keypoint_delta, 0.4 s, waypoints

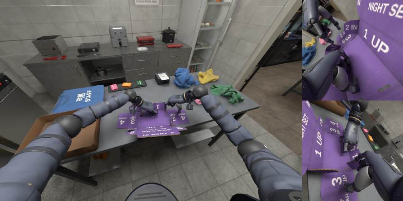R 136 509 439, -6 100 4, -87 -7 48, 47, tips 15 4 123, 15 88 123, 6 44 75, -10 40 66, -21 39 60. L -16 579 438, 0 100 3, -100 0 -6, 30, tips 16 -16 107, 16 -78 108, 6 -44 74, -10 -40 66, -21 -39 59. Base. Camera 1418, 0 69 72, 100 0 0

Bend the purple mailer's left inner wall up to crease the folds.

R522469503485499511515502485t501513489i502488487m500500499r500500500l500500500 L495531501484499493513500495t503509500i498488505m500500499l500500500 B500500500
